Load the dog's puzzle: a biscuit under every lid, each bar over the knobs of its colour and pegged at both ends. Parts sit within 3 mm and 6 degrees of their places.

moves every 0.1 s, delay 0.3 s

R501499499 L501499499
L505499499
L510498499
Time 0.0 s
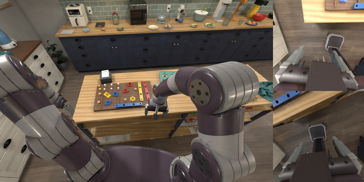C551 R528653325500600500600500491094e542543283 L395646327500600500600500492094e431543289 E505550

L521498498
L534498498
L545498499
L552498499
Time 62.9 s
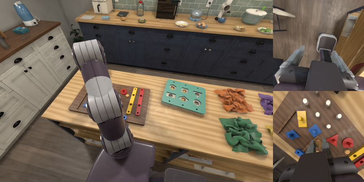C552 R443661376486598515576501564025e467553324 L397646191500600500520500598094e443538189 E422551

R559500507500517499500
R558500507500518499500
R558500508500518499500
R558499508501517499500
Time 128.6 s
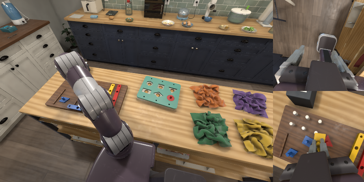C552 R402658394490591540597501524015e444565327 L397646191500600500520500598094e443538189 E422551

R545499499500520499500
R545499499500520499500
R545499499500520500500
R546499498500520500500e514492502 Le500501500
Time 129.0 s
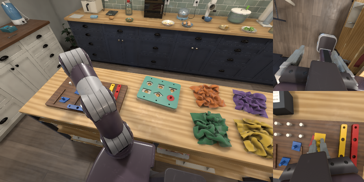C552 R420658394501591541600501496015e450562326 L397646191500600500520500598094e443538189 E422551

R545499498500520500500
R545499498500520499500
R545499499500520499500
R545499498500520500500
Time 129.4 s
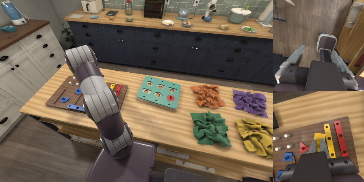C552 R438658394512591539595501469015e456559326 L397646191500600500520500598094e443538189 E422551

R545499498500520500500
R544499498500520500500
R544499497500520499500
R543499497500520499500
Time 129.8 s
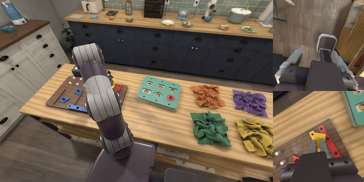C552 R456658393522591534582501443015e463558327 L397646191500600500520500598094e443538189 E422551

R544498498500520499500
R543499498500519500500
R544499497500519500500
R544500497500520499500
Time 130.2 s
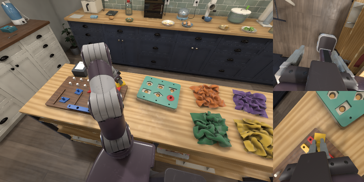C552 R474658393531591526563500422015e469558329 L397646191500600500520500598094e443538189 E422551

R543501497500520499500
R543502497501520499500
R542503497501519499500
R542506497500519500500
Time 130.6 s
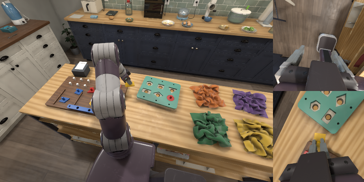C552 R492659392537592515539500408015e476560332 L397646191500600500520500598094e443538189 E422551

R542509497500519500500
R540513497500519499500
R534519497501516499500
R526522498501512499500
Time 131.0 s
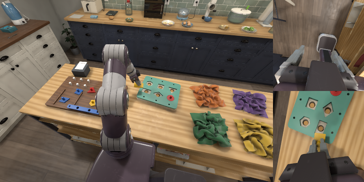C552 R510661391540592504512500401015e484564336 L397646191500600500520500598094e443538189 E422551

R515519498500507500500
R506514499
R501507500
R500502499
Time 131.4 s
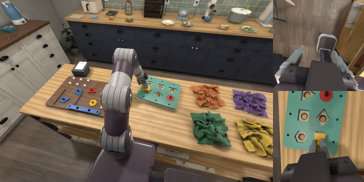C552 R521670390540591497493500400015e490571341 L397646190500600500520500598094e443538189 E422551

hold
hold
hold
hold
R499499499
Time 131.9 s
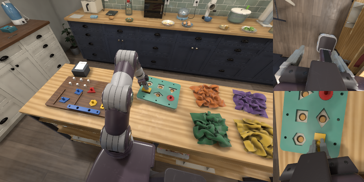C552 R521672391540591497493500400015e491572342 L397646190500600500520500598094e443538189 E422551

hold
R499499499
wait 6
R500500498
R500502497
R500504497
R500504498
R499504499
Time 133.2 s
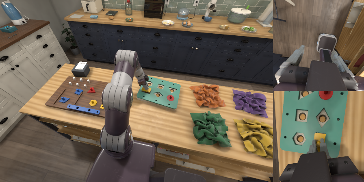C552 R521672390540591497493500400015e491573342 L397646190500600500520500598094e443538189 E422551

R499504499
R500504499
R500504499
R500504499
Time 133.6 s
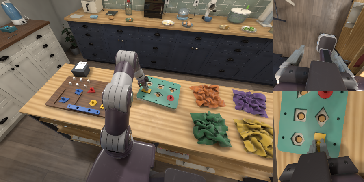C552 R521674390540591497493500400015e491574343 L397646190500600500520500598094e443538189 E422551

R500504499
R499506499
R499505499
hold
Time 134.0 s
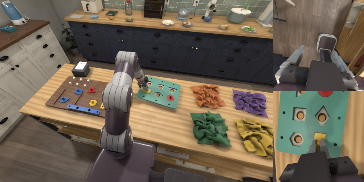C552 R521676390540591497493500400015e491575344 L397646191500600500520500598094e443538189 E422551

R499501499
hold
hold
R500499499
